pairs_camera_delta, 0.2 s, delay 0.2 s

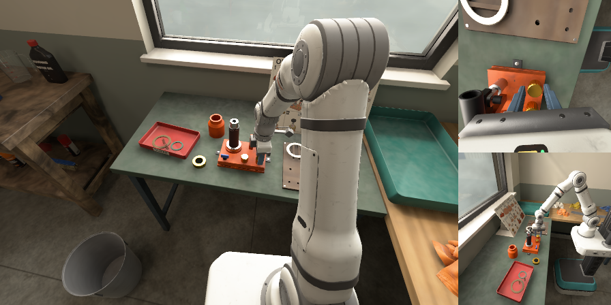R 122 21 815, 1 66 75, 2 75 -66, 38. Base. Camera 684, 0 -66 -75

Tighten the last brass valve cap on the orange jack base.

position x=+1 y=+0 z=+0 rotation rx=-0.1 ry=-28.6 rz=-32.7 grip=-21 | base forward=+0 left=+0 turn_left=+0.0
